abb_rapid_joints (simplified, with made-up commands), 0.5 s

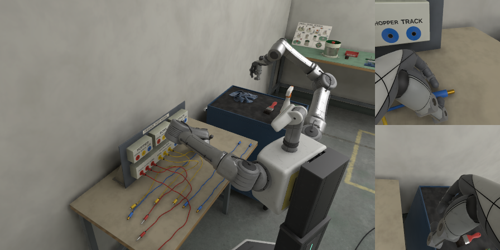R joints 104 87 -64 88 -88 89 -133, 595 -354 462, 5 16 -99, 96 -29 0, 9, tips 17 32 122, 18 69 124, 6 47 80, -10 43 72. L joints 96 37 -110 98 -148 43 -29, 676 -6 9, 18 -56 -81, -95 -30 0, 9, tips 17 -33 122, 18 -70 123, 6 -47 80, -11 -44 71. Torso joints 654. Base. Camera -469 951 1171, 67 -50 -54, -59 -80 1
T_ROB_R: MoveAbsJ [103.8,86.6,-63.6,87.9,-88.4,89.1,-133.4], v10, fine, tool0;
T_ROB_R: g_MoveTo 9.4;
T_ROB_R: Set_thumb [16.7,32.4,122.0];
T_ROB_R: Set_index [18.0,69.4,123.5];
T_ROB_R: Set_middle [6.4,46.7,80.3];
T_ROB_R: Set_ring [-10.5,43.3,71.7];
T_ROB_L: MoveAbsJ [96.0,36.7,-109.5,98.0,-148.1,43.0,-28.7], v10, fine, tool0;
T_ROB_L: g_MoveTo 9.4;
T_ROB_L: Set_thumb [16.7,-32.6,121.9];
T_ROB_L: Set_index [18.2,-69.6,123.2];
T_ROB_L: Set_middle [6.3,-46.8,79.8];
T_ROB_L: Set_ring [-10.7,-43.6,71.0];
Set_torso [653.7];
Set_base [0.0,0.0,0.0];

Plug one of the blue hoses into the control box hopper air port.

T_ROB_R: MoveAbsJ [103.7,86.5,-63.6,87.7,-88.4,89.1,-133.5], v10, fine, tool0;
T_ROB_R: g_MoveTo 9.2;
T_ROB_R: Set_thumb [16.6,32.6,122.0];
T_ROB_R: Set_index [17.9,68.9,123.4];
T_ROB_R: Set_middle [6.2,47.2,80.1];
T_ROB_R: Set_ring [-10.5,43.3,71.8];
T_ROB_L: MoveAbsJ [94.9,36.3,-109.3,97.6,-149.2,43.3,-28.3], v20, fine, tool0;
T_ROB_L: g_MoveTo 5.6;
T_ROB_L: Set_thumb [16.8,-36.5,121.0];
T_ROB_L: Set_index [18.8,-65.6,121.7];
T_ROB_L: Set_middle [6.2,-46.6,79.4];
T_ROB_L: Set_ring [-10.7,-43.5,70.4];
